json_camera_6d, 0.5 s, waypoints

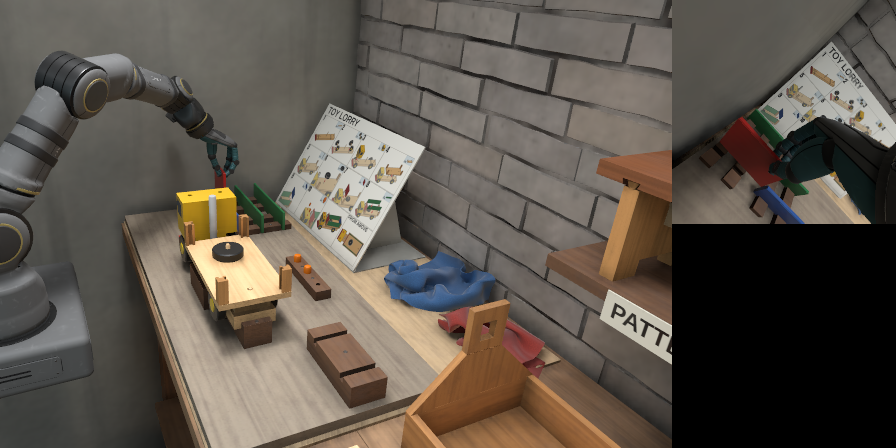R -269 -124 1317, -6 91 41, 88 -15 46, 2, tips 13 32 105, 20 47 106, 5 46 106. Camera 576, 6 -91 -41
{"arm": {"position": [-0.269, -0.124, 1.317], "rotation": [-0.478, -0.386, 0.789, 0.876, -0.150, 0.458], "gripper": 0.002, "thumb": [0.013, 0.032, 0.105], "index": [0.020, 0.047, 0.106], "middle": [0.005, 0.046, 0.106]}}

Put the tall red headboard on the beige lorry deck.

{"arm": {"position": [-0.254, -0.153, 1.166], "rotation": [0.113, -0.363, 0.925, 0.991, 0.111, -0.077], "gripper": 0.000, "thumb": [0.014, 0.044, 0.101], "index": [0.019, 0.041, 0.104], "middle": [0.005, 0.040, 0.103]}}
